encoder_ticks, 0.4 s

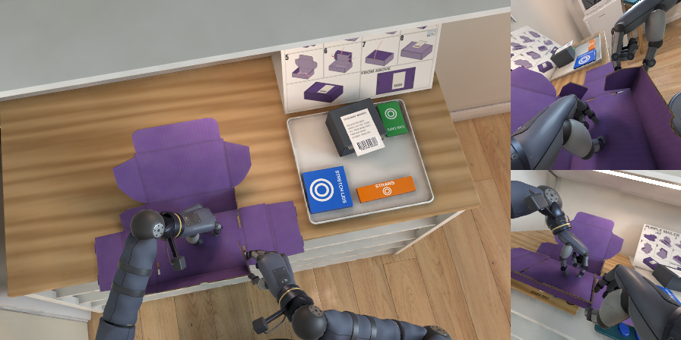R joints 14 26 -56 130 -15 -71 74, 432 -2 854, 32 40 -86, 94 -6 33, 18, tips 15 24 125, 14 70 126, 7 44 74, -10 40 66, -22 40 59. L joints 41 23 -37 82 71 -81 -37, 536 84 817, -15 -4 -99, -29 96 0, 14, tips 13 -27 123, 15 -68 125, 6 -43 73, -10 -41 64, -21 -40 59. Torso joints 665. Base. Camera 253 39 2115, 31 -9 -95, -25 -97 1
2209,2341,1415,3527,1873,1242,2892,18,15,24,125,14,70,126,7,44,74,-10,40,66,-22,40,59,2517,2311,1622,2986,2856,1121,1623,14,13,-27,123,15,-68,125,6,-43,73,-10,-41,64,-21,-40,59,665,0,0,2048

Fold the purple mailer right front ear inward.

2226,2302,1393,3501,1869,1226,2893,0,16,39,121,17,52,122,7,44,72,-10,40,64,-21,39,59,2506,2309,1622,2973,2861,1128,1610,17,15,-25,124,15,-69,125,6,-43,73,-10,-41,64,-21,-40,59,664,0,0,2048
